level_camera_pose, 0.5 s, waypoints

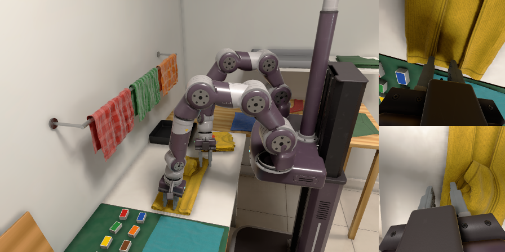R 39 757 1017, -3 94 -34, -100 -3 -1, 32. L -113 773 784, -16 99 5, 95 17 -25, 29. Base. Camera 1565, -2 48 88, 100 5 0
R510689504497594466400497499032 L472693446484599505595517475029 B500500500

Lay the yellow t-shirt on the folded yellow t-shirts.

R508675500491594467404501528035 L469679446501600500599499515034
